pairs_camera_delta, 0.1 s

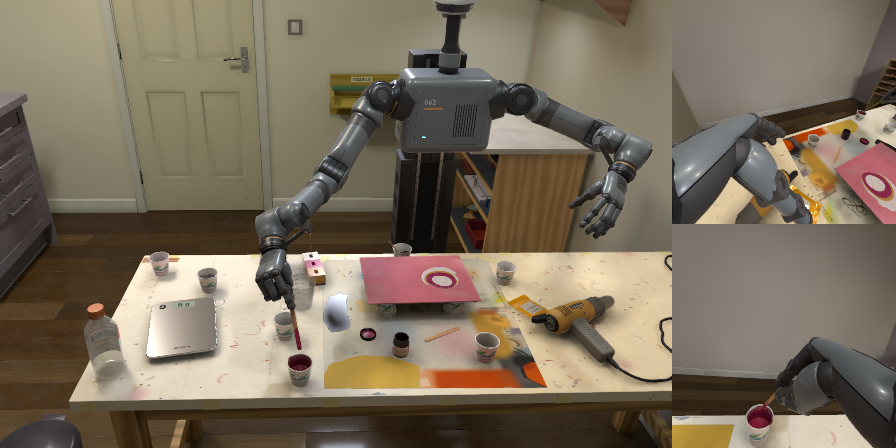R -107 183 1224, 37 93 -6, -33 7 -94, 0, tips 15 40 123, 24 49 124, 6 44 64, -13 42 57. L 625 -22 1372, -63 65 43, 10 -48 87, 96, tips 17 13 122, 29 -106 123, 6 -107 125, -18 -107 121. Base. Camera 1683, 1 -88 -48

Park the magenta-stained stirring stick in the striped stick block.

R: position x=+2 y=-11 z=+9 rotation rx=+0.6 ry=-3.2 rz=-0.4 grip=+1 thumb thumb_x=+4 thumb_y=+13 thumb_z=-4 index index_x=-1 index_y=-12 index_z=-6 middle middle_x=+0 middle_y=+0 middle_z=+0 ring ring_x=+0 ring_y=+0 ring_z=+0 | L: position x=+0 y=+0 z=+0
